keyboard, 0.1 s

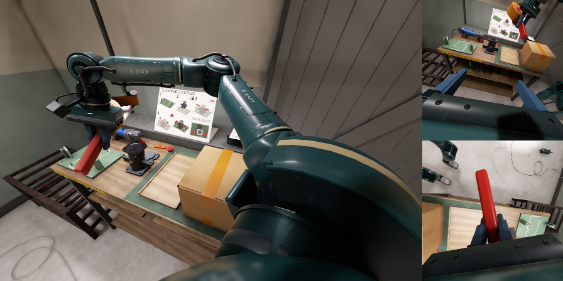R -329 250 335, -27 96 -10, -96 -27 -5, 22. L -591 254 -51, 27 42 86, 95 2 -31, 110. Base. Head -53 35. Camera 607, 0 58 82, 100 0 0

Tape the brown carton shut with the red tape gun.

R> x22 B 22 8 -0.1
